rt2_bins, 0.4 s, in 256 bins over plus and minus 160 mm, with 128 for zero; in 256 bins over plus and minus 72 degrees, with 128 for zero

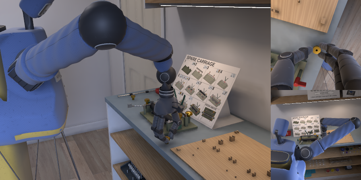R 602 -356 34, 0 1 -100, -90 -44 0, 16, tips 0 -20 176, 15 18 177, -15 17 178. Base. Camera 323 -1454 597, 13 94 -30, 99 -15 -5

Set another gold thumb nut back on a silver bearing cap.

0 128 127 139 128 128 144 254 128 128 128 128 128 128 128 128 128 128 128 128
